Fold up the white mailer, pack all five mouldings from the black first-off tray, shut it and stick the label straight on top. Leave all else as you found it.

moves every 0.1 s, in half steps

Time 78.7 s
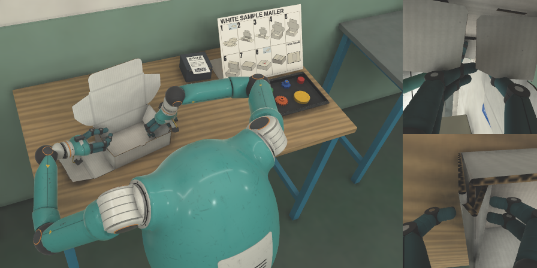C548 R489828540477596516419491441042t500473629i512535635m488531631e576765543 L444810513578521559439505579021t500538652i512504640m488496645e417805406

R501512504
R501508504t500502500
R501506504t500502500
Rt500496500
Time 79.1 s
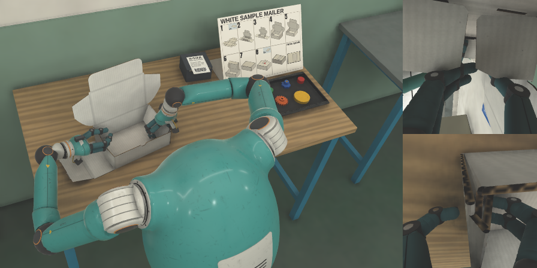C548 R489829541478596516419491441039t500477629i512535635m488531630e576765542 L444810513578521559439505579021t500538652i512504640m488496645e417805406

R501504504t500500499i500496499m500497499
Rt500505497i500491498m500492498
R501504504t500512494i500486496m500487496
R501502504t500512495i500486496m500487496
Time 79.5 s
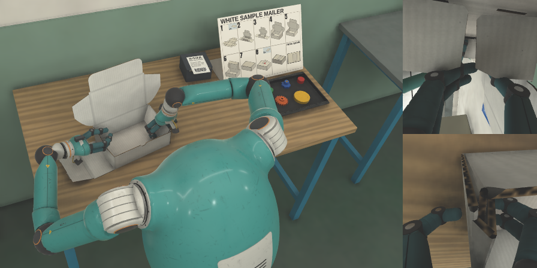C548 R489829541478596516419491441027t500483625i512529634m488526629e576765542 L444810513578521559439505579021t500538652i512504640m488496645e417805406

R503500505i500489495
Rt500506499i500489492m500488496
R505500505t500506499
Rt500506499i500491494m500488496
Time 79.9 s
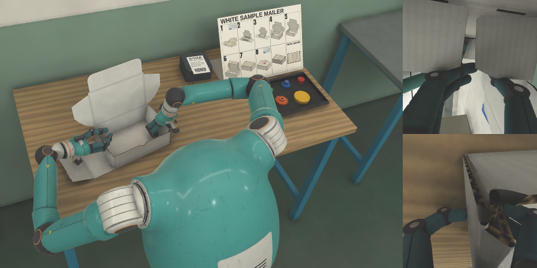C548 R490829541478596516419492441016t500489624i512523630m488521629e576765542 L444810513578521559439505579021t500538652i512504640m488496645e417805406

R503500505t500506499m500488496
R503500503500502500500t500506498i500492497m500488495
R501500504t500507498m500487495
Rt500507498i500492498m500487494
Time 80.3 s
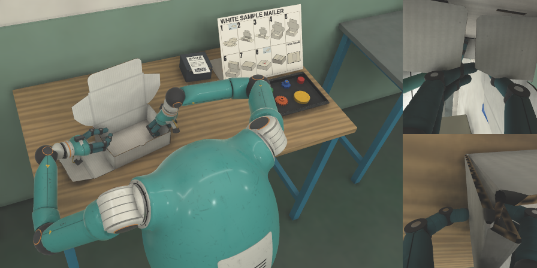C548 R490829541479596517419492442012t500491624i512520629m488519630e576765542 L444810513578521559439505579021t500538652i512504640m488496645e417805406

Rm500487494
Rt500507497i500493498m500486493
Rt500507497i500493498
R500498502t500508497m500486493
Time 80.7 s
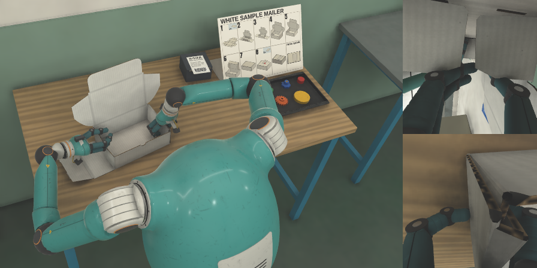C548 R491829541479596517419492442008t500492624i512518630m488517630e577765542 L444810513578521559439505579021t500538652i512504640m488496645e417805406

R501496504
Rt500508497i500493498m500486492
hold
Rt500508496m500485491
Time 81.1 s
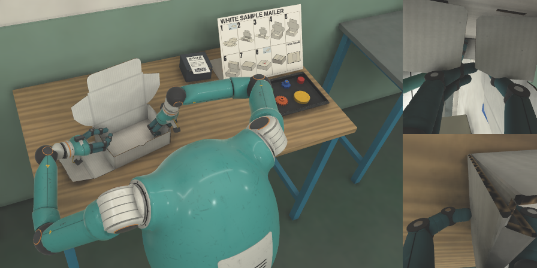C548 R491829542479596517419492442006t500494624i512517631m488517630e577765542 L444810513578521559438505579021t500538652i512504640m488496645e417805406

hold
Rt500507497i500495499m500485492
R498498502t500506498i500496499m500487492
Rt500505499i500498500m500488493
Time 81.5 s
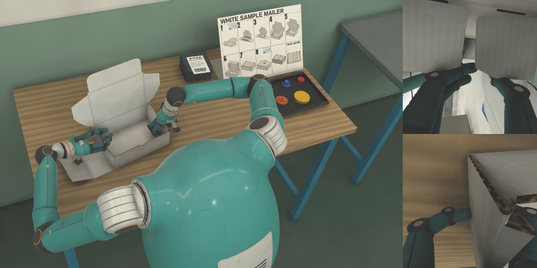C548 R491828542479596517419492442006t500494625i512517631m488517631e577765542 L444810513578521559438505579021t500538652i512504640m488496645e417805406

R498498502t500504499
Ri500499500
Rt500503499m500489493
hold
R498502502501500504500t500502499i500499499m500490493
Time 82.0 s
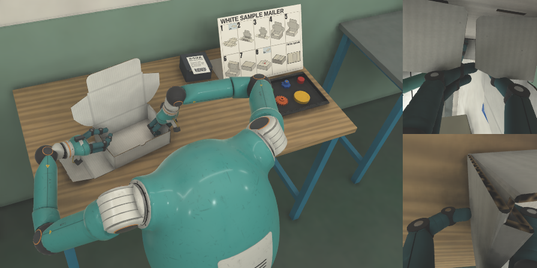C548 R491828542478596517419492442007t500494625i512518632m488517631e577765543 L444810513578521560438505579021t500538652i512504640m488496645e417805406

R498500502505496515500t500501500
R498500500508494525500i500500499m500491494
R498500500508494529500e553504490
R498500500509492531500m500492495
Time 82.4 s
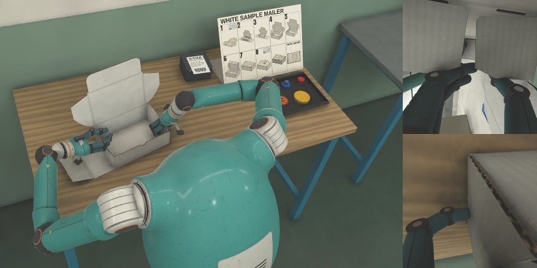C548 R490828542461590521424482437009t500492627i512518631m488517631e585766541 L444810513578521560438505579021t500538652i512504640m488496645e417804406

R498498500509492531500t500502499e557524481
R500500500508494527500m500493496e552538476
R500506498506496517500m500494496
R500512498e517526484
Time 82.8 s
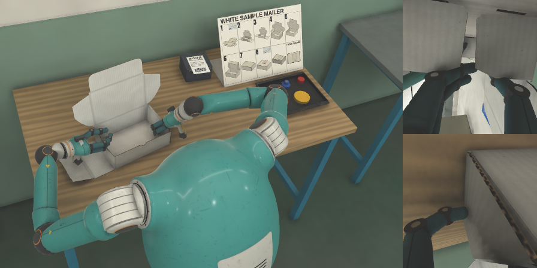C548 R489827542449582524429475434011t500489628i512518631m488516630e593771538 L444810513578521559438505579021t500538652i512504640m488496645e417805406

R500518498e513530485
R500522498m500495497e513530485
R502526500e513528485
R502528500t500504500i500498498m500496499e515530482
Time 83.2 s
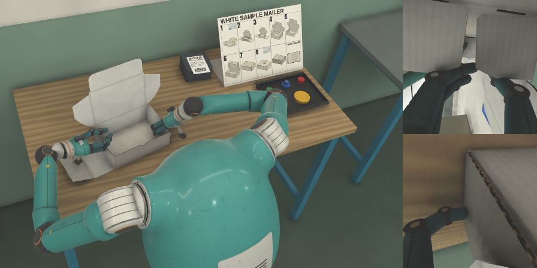C548 R489828542449583524429475434011t500489627i512518631m488515630e593775536 L444810513578521560438505579021t500538652i512504640m488496645e417804406

R502530498e515532482
R502532498e515530482
hold
hold
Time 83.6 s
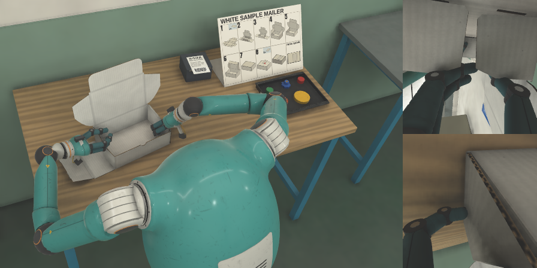C548 R489828542449583524429475434010t500488627i512517629m488514630e593777535 L444810513578521559439505579021t500538652i512504640m488496645e417804406

hold
hold
R502532500t500502500m500499500
R504532501t500501500m500499500
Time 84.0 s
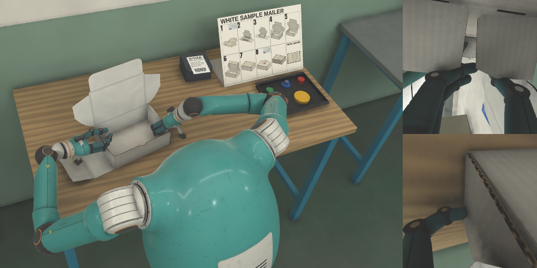C548 R489828542449583524429475434010t500488628i512517629m488514630e593777535 L444810513578521559439505579021t500538652i512504640m488496645e417804406

R507534503t500499500i500501500m500501500
hold
R509534504
R510534506t500501500
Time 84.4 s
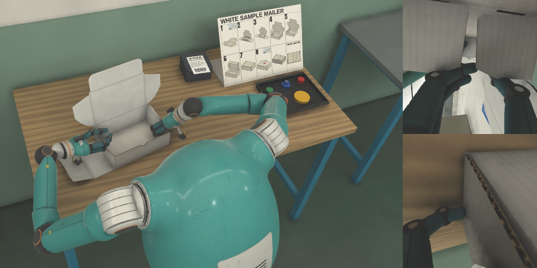C548 R489829541449583523429475434013t500486628i512517629m488516630e593778535 L444810513578521559438505579021t500538652i512504640m488496645e417804406

R511534506t500502500m500499500
hold
hold
R510534506501496506500t500502499m500498499
Rt500503499
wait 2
R509524504
R507516503t500504499m500498499
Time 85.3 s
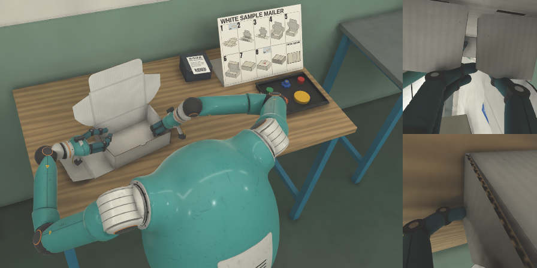C548 R489829541450583523429475434013t500487628i512517629m488515630e593778535 L444810513578520559439505579021t500538652i512504640m488496645e417804406

R505508503
R502500502t500504498m500497499
R502496502499498506500
R502494500499498504500
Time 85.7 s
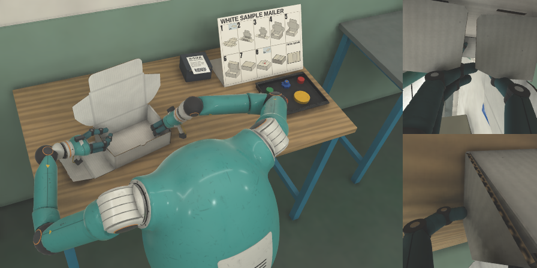C548 R489828542449583523429474434012t500488628i512518629m488516631e594778535 L444810513578521559439505579021t500538652i512504640m488496645e417805406

R500496500498498502500t500503498
R500502500t500502498
Rm500497498
hold
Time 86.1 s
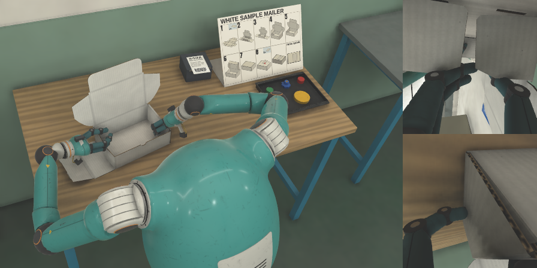C548 R489827541448583522430474434011t500488628i512518629m488515631e594777535 L444810513578521559439505579021t500538652i512504640m488496645e417805406

R500502500498498500500t500498499i500503500m500500498
R500498500495500495500t500485499i500514500m500511498
R498494500489502488500t500481500i500516500m500513498
R496492501484502485500t500485502i500509501m500513499
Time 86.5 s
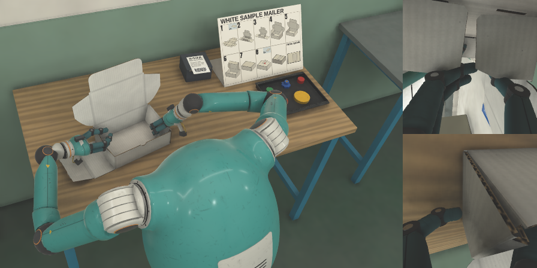C548 R489826541452585519428474435032t500477627i512528630m488524630e592776536 L444810513578521560438505579021t500538652i512504640m488496645e417805406

R496490501484500485500t500494502i500501501m500508499
R498494500490500490500i500497501
Ri500496500m500499501
Ri500496500m500497502
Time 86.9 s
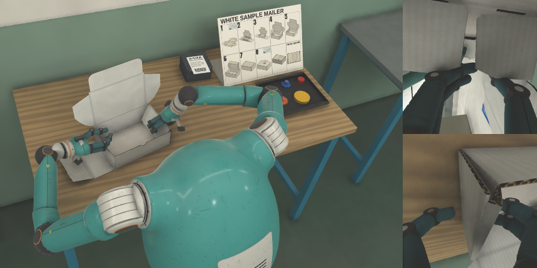C548 R489824541458590513426475437043t500471629i512531631m488531629e588773538 L444810513578521559438505579021t500538652i512504640m488496645e417804406

Ri500496499
Ri500496499
Ri500496499
Ri500496499
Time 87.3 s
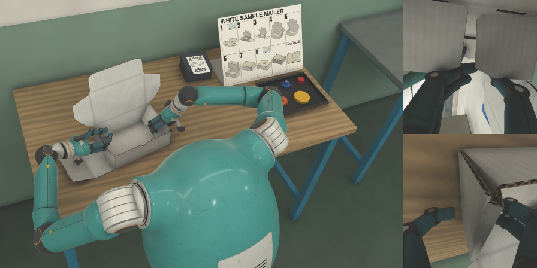C548 R489824541458590513426475437041t500471629i512529631m488529631e588774538 L444810513578521559438505579021t500538652i512504640m488496645e417804406

Ri500496499
hold
hold
hold
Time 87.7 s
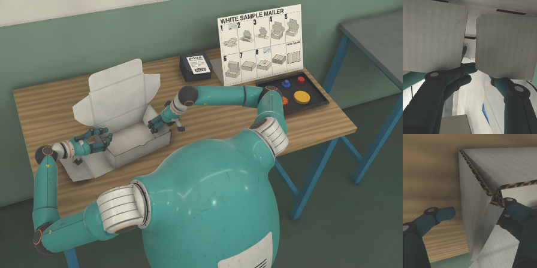C548 R489824541458590513426475438040t500471629i512528631m488528631e588774538 L444810513578521559438505579021t500538652i512504640m488496645e417804406

R498506500498502492500t500505500i500498499m500495500
R498510500498504482500i500499499e466492512
R496512501499506478500m500495500
R496516501502506479500t500502500m500495500
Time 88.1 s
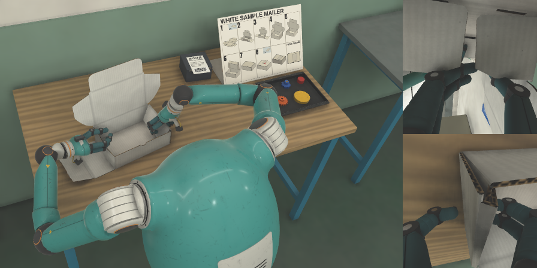C548 R489826541468594513422482440033t500475629i512527630m488524631e582773539 L444810513578521559439505579021t500538652i512504640m488496645e417805406

R498516500504504483500t500502500m500500499
R498516502503504485500t500502500m500501500
R498512502t500503500
R500510502
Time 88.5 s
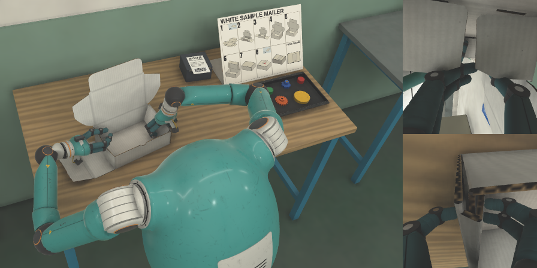C548 R489828541478596516419491442031t500477629i512527630m488525631e576773540 L444810513578521559439505579021t500538652i512504640m488496645e417805406

Rt500503500
R501504504
R501502504t500502500
R501502504
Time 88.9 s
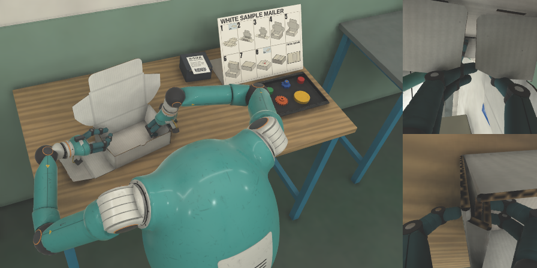C548 R490829541478596516419491442029t500480629i512527630m488525631e577773540 L444810513578521559438505579021t500538652i512504640m488496645e417805406

R501502504t500501500
R501502504t500501500
Rt500498499i500499500m500498499
R500502502t500502498i500495499m500494498
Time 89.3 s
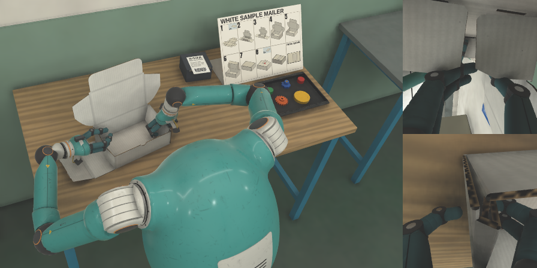C548 R490829541478596516419491442028t500481629i512527630m488525631e577773540 L444810513578521559438505579021t500538652i512504640m488496645e417805406

Rt500508495i500491497m500490496
Rt500512493i500488495m500487494
Rt500509495i500491496m500490495
Rt500507498i500492498m500491497
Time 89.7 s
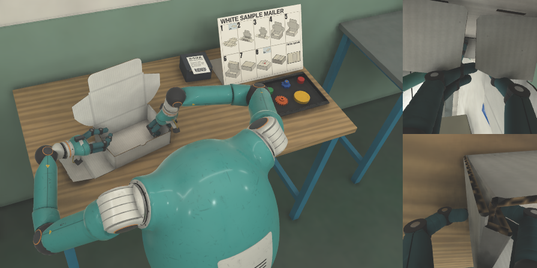C548 R490829541478596516419491442009t500490623i512517626m488516627e577773540 L444810513578521559438505579021t500538652i512504640m488496645e417805406

R498500502t500505499m500493498
R498500502500500500500t500506499i500495499m500492498
Rt500507498i500494499m500491497
R497498503t500508497i500493498m500490496
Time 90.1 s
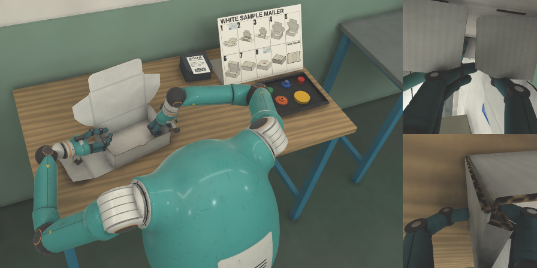C548 R491829541478596516419492442006t500491625i512514628m488514629e578773540 L444810513578521559438505579021t500538652i512504640m488496645e417805406

Rt500509496i500492497m500489495
Ri500491497
Rt500510495m500488494
Ri500491496
R497500503501498506500t500509495i500492496m500489495
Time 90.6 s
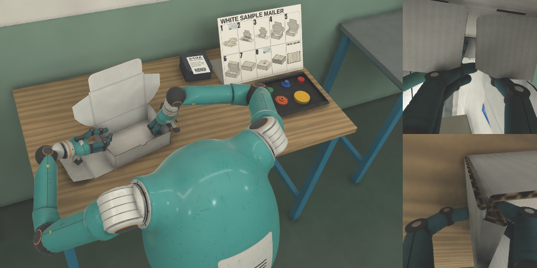C548 R491829541478596516419492442005t500491626i512513629m488514630e577773540 L444810513578521559438505579021t500538652i512504640m488496645e417805406

R497500503506496519500t500508496i500493497m500490495
R498498500508494527500i500494497m500491495
R498496498508492529500t500507497
R498496500509492531500i500494497
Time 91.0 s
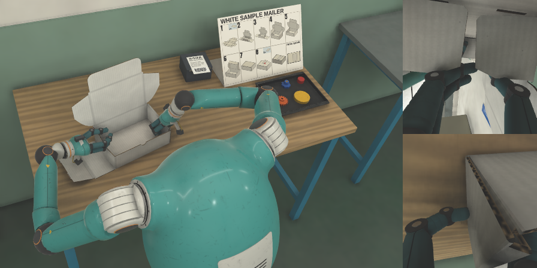C548 R490828542462590520424482437006t500491626i512514630m488514631e586775538 L444810513578521560438505579021t500538652i512504640m488496645e417805406

R498496500509492531500i500494497
R498500500507494523500t500507497m500491494
R498506500i500495497e521504491
R498512500502498508500e511502495
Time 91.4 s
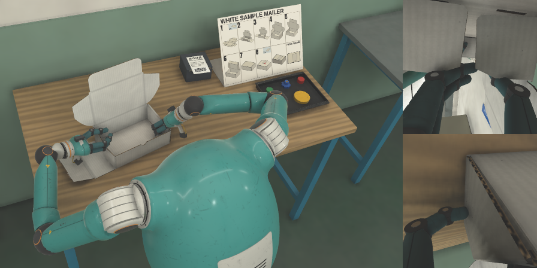C548 R490828542449583523429475434007t500489628i512514630m488513631e594776535 L444810513578521560438505579021t500538652i512504640m488496645e417805406

R498516500501498506500t500508495m500493494
R498520500m500493495
R498524500i500496498
R500526500
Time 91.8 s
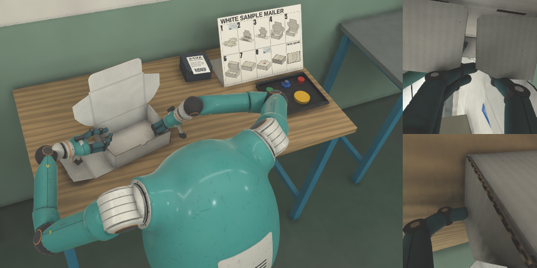C548 R489828542449583523429475434007t500489627i512513629m488513630e593776536 L444810513578521560438505579021t500538652i512504640m488496645e417805406

R500528500
hold
Rt500508498i500496498
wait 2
R502528502t500507498m500494497
R505528503i500497499m500495497
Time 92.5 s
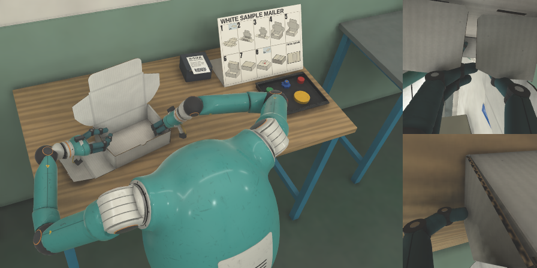C548 R489828542449583523429475434007t500489627i512513629m488513630e593776536 L444810513578521559438505579021t500538652i512504640m488496645e417805406

R505530505t500506499
R507530505i500498499
R510530506
R510532506t500505499
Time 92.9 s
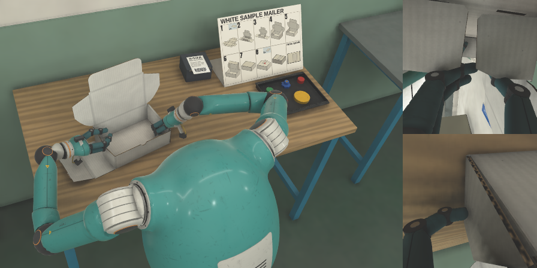C548 R489828542449583523429475434007t500489627i512514629m488513630e594776535 L444810513578521560438505579021t500538652i512504640m488496645e417805406

Rm500495498
R510532506
hold
hold
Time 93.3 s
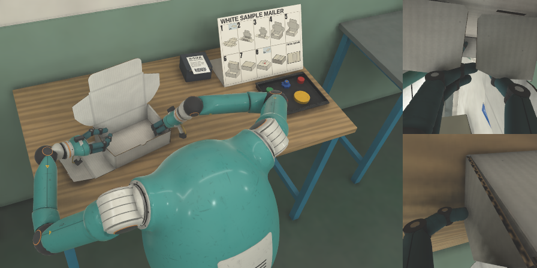C548 R489828542449583523429475434007t500489627i512514629m488513631e593776535 L444810513578521560438505579021t500538652i512504640m488496645e417805406

R507530505504498507500
R505528503508498508500e520530479
R503526503510498508500e519538475
R502524502510498510500e519538473
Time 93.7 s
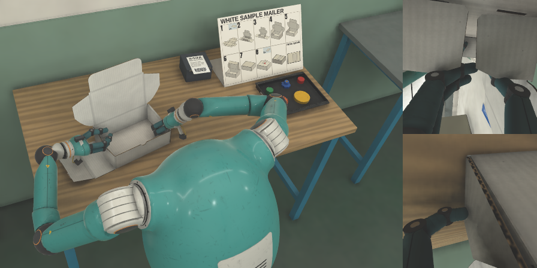C548 R489828542449582527428477434007t500489627i512513629m488513631e594779534 L444810513578521559439505579021t500538652i512504640m488496645e417805406

R500524502512498510500e520538471
R500522502512498510500e520536471
R502522502510498510500e521528477
hold
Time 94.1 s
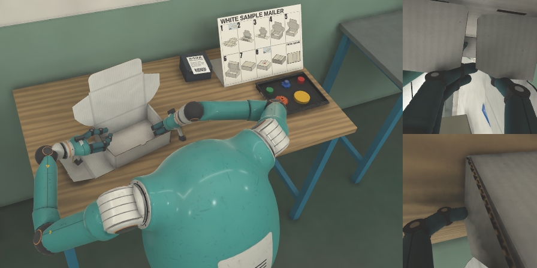C548 R489828542448580531428479434007t500489627i512513629m488513631e594783531 L444810513578521559439505579021t500538652i512504640m488496645e417805406

hold
hold
R502524502507496511500
R502524502511496512500e525532472
R502524502513496512500e525540466
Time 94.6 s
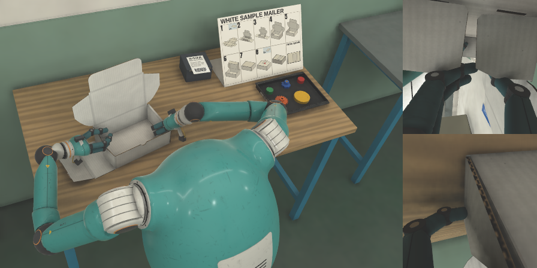C548 R489828542447578533428479433007t500488628i512513629m488512631e594785530 L444810513578521559439505579021t500538652i512504640m488496645e417805406

R502526502511496512500e527536465
hold
hold
hold
